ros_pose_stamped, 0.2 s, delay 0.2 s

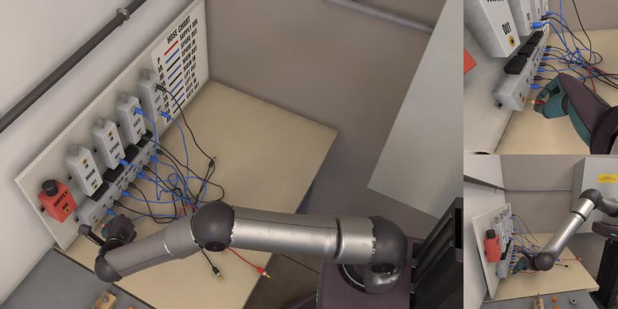R 764 -13 61, 66 -22 -72, -31 -95 0, 2, tips 14 35 125, 16 58 126, 6 45 64, -10 43 57, -22 41 51. Base. Camera 245 507 1280, 16 -57 -80, -96 -27 0
pose: {position: {x: 0.7645, y: -0.0132, z: 0.0611}, orientation: {x: 0.916, y: -0.146, z: 0.368, w: 0.061}}
gripper: {position: 0.0015}
thumb: {thumb_x: 0.0145, thumb_y: 0.0351, thumb_z: 0.1253}
index: {index_x: 0.0164, index_y: 0.0584, index_z: 0.1264}
middle: {middle_x: 0.0063, middle_y: 0.0450, middle_z: 0.0640}
ring: {ring_x: -0.0101, ring_y: 0.0426, ring_z: 0.0569}
little: {little_x: -0.0217, little_y: 0.0412, little_z: 0.0514}
base: {forward: 0.0000, left: 0.0000, turn_left: 0.000}

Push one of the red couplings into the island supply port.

pose: {position: {x: 0.7658, y: -0.0132, z: 0.0622}, orientation: {x: 0.916, y: -0.146, z: 0.368, w: 0.061}}
gripper: {position: 0.0000}
thumb: {thumb_x: 0.0159, thumb_y: 0.0464, thumb_z: 0.1223}
index: {index_x: 0.0177, index_y: 0.0481, index_z: 0.1233}
middle: {middle_x: 0.0063, middle_y: 0.0448, middle_z: 0.0632}
ring: {ring_x: -0.0102, ring_y: 0.0427, ring_z: 0.0570}
little: {little_x: -0.0213, little_y: 0.0412, little_z: 0.0508}
